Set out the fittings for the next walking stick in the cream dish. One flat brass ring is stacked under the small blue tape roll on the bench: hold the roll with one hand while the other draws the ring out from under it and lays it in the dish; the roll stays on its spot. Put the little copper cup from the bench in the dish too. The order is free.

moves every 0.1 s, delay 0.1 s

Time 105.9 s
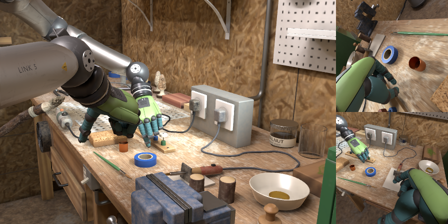C516 R474561413473586543585500553061t515495624i515598626m506544574r490540566l478539560e436519300 L488598500521598503488500599000t515464624i517446626m506457574r490460566l478461560e406518551

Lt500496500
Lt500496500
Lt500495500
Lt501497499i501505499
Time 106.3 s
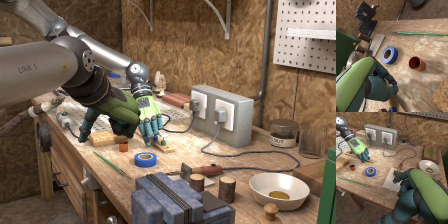C516 R474561413473586543585500553061t515495624i515598626m506544574r490540566l478539560e436519300 L488598500521598503488500599000t515461625i516448626m506457574r490460566l478461560e406518551

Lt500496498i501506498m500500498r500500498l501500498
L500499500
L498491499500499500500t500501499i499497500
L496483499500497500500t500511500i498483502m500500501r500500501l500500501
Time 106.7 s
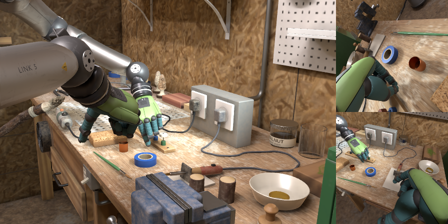C516 R474561414473586543585500553061t515495624i515598626m506544574r490540566l478539560e436519300 L488598500521598503487500599000t515462624i517451625m506457572r490460564l479461558e406517552

L495481498500490500500t500519500i498476501m500500502r500500502
L495485498500484500500i498477500
L494487498500482500500i499486498
L494488498500481501500i500494499e507461508
